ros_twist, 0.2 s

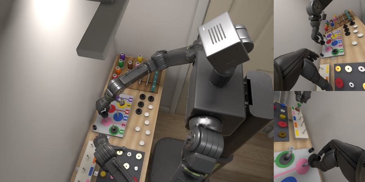R 534 -16 125, 0 0 -100, 77 64 0, 5, tips 14 26 104, 13 50 105, 6 38 53, -8 35 47, -18 35 43. L 452 189 196, 0 0 -100, -57 82 0, 81, tips 13 10 103, 18 -89 104, 3 -89 105, -11 -90 102, -24 -88 86. Base. Camera 236 504 1201, 12 -54 -83, -98 -21 0

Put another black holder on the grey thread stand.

right_twist: {linear: {x: 0.001, y: -0.001, z: -0.070}, angular: {x: 0.00, y: 0.00, z: 0.00}}
right_gripper: {position: 0.000}
right_thumb: {thumb_x: 0.000, thumb_y: 0.000, thumb_z: 0.000}
right_index: {index_x: 0.000, index_y: 0.000, index_z: 0.000}
right_middle: {middle_x: 0.000, middle_y: 0.000, middle_z: 0.000}
right_ring: {ring_x: 0.000, ring_y: 0.000, ring_z: 0.000}
right_little: {little_x: 0.000, little_y: 0.000, little_z: 0.000}
left_twist: {linear: {x: 0.000, y: 0.000, z: 0.000}, angular: {x: 0.00, y: 0.00, z: 0.00}}
left_gripper: {position: 0.081}
left_thumb: {thumb_x: 0.000, thumb_y: 0.000, thumb_z: 0.000}
left_index: {index_x: 0.000, index_y: 0.000, index_z: 0.000}
left_middle: {middle_x: 0.000, middle_y: 0.000, middle_z: 0.000}
left_ring: {ring_x: 0.000, ring_y: 0.000, ring_z: 0.000}
left_little: {little_x: 0.000, little_y: 0.000, little_z: 0.000}
cmd_vel: {linear: {x: 0.000, y: 0.000}, angular: {z: 0.00}}
